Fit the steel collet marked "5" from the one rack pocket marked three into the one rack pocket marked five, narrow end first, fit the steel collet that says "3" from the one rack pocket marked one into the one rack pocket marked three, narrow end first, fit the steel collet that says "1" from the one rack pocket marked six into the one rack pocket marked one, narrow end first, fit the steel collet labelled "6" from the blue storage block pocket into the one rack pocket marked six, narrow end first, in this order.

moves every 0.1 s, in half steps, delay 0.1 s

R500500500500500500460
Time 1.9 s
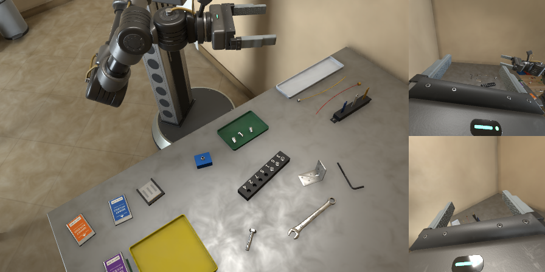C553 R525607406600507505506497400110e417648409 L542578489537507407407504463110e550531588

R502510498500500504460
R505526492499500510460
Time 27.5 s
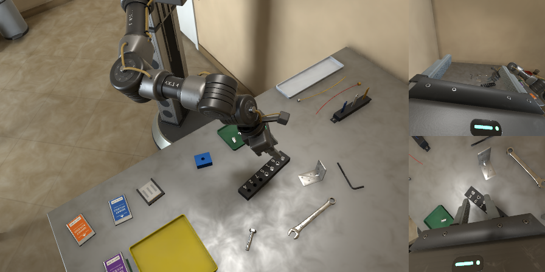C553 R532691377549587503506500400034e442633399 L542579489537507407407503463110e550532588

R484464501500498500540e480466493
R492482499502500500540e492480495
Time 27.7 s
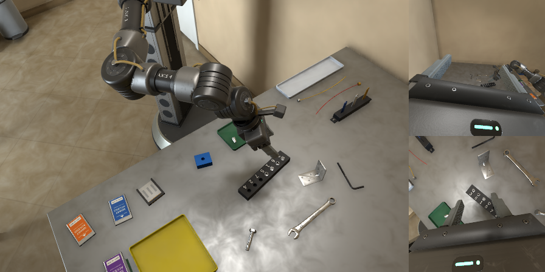C553 R529683377549587503507499400070e439628397 L542578489537507407407503463110e550532588

hold
hold
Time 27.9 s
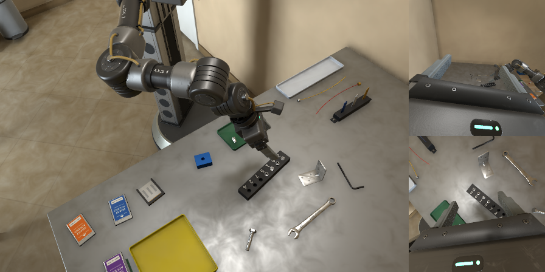C553 R528681377549587503507500400099e438626397 L542578489537507407407503463110e550531588

hold
hold
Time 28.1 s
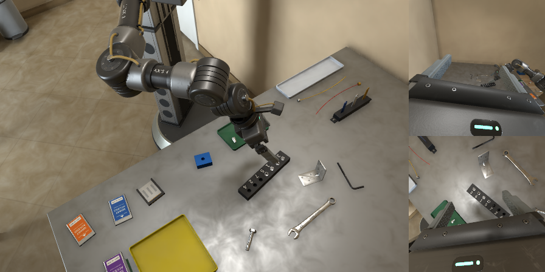C553 R528681377549587504507500400110e438626397 L542579489537507407407503463110e550531588

hold
hold
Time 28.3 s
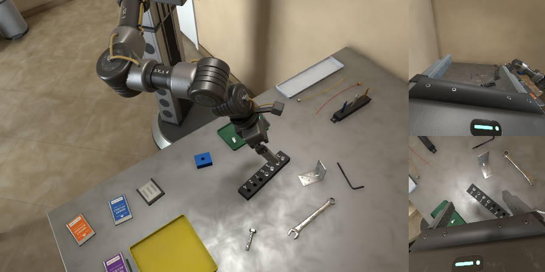C553 R528681377549587504507500400110e438626397 L542579489537507407407504463110e550531588

hold
hold
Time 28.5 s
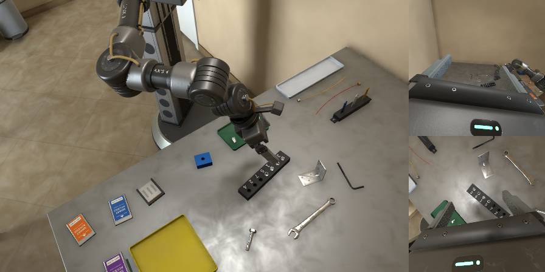C553 R528681377549587504507500400110e438626397 L542579489537507407407504463110e550531588

hold
hold
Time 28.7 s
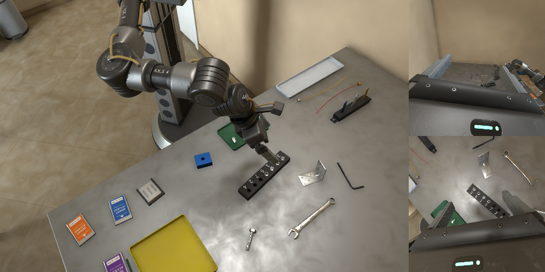C553 R528681377549587504507500400110e438626397 L542579489537507407407503463110e550531588

hold
hold
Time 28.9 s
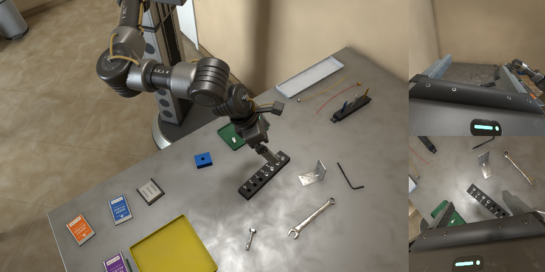C553 R528681377549587504507500400110e438626397 L542579489537507407407503463110e550531588

done
